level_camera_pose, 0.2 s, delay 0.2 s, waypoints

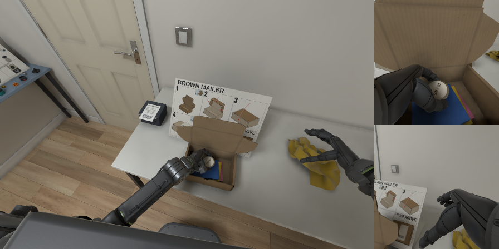R 374 418 241, -49 72 49, 37 -34 87, 81, tips 13 -10 103, 18 89 104, 3 90 105, -11 90 102, -24 88 86. L 94 623 275, 64 76 -6, -9 0 -100, 48, tips 13 -13 104, 19 -74 107, 5 -74 105, -8 -35 47, -18 -35 43. Base. Head 8 52. Camera 682, 0 79 61, 100 0 0
R594605310451572549537466587081t500500500i500500500m500500500r500500500l500500500 L523656319564576494491500400048t500500500i500500500m500500500r500500500l500500500 B500500500 E500500

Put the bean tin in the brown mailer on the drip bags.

R594604310 L523658318564576495492500400032t500481496i500501500m500519496l501501501 E502499
